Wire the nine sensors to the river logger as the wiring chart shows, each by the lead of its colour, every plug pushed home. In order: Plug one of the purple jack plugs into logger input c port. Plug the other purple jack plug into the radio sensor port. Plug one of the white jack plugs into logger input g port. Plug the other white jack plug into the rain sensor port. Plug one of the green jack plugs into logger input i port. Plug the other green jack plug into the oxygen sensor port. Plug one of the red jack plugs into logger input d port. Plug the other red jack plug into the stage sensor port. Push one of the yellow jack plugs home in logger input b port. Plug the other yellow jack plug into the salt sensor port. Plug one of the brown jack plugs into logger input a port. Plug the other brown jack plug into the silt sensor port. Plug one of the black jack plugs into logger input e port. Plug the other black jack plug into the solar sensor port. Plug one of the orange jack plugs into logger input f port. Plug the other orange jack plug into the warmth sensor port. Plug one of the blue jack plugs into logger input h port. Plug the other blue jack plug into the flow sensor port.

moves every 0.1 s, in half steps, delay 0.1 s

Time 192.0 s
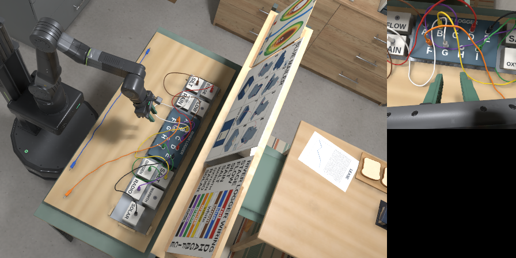C564 R513873430539592493482500402030e408802475

R416496430500464537500
R418498430498464538500
R422500432495464539500
R422502432492464540500
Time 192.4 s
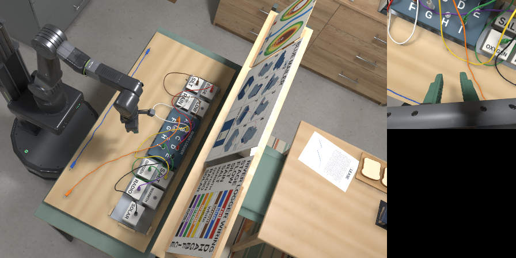C564 R494872415515599501510500401030e412804469

R423504434490466541500
R427506436488468540500
R430510437484468539500
R431512440480468539500
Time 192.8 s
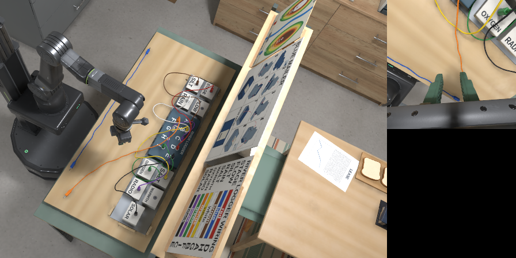C564 R478872400486599495536500407030e417806463

R431514442478468539500
R434518443476468538500
R436522444472470536500
R438524445471470534500
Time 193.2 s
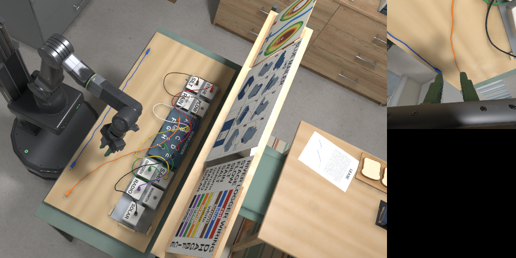C564 R463876387462589474557500418030e418807462

R436530444470470531500
R435538441468472530500
R429550437470474527500
R427560436477478521500
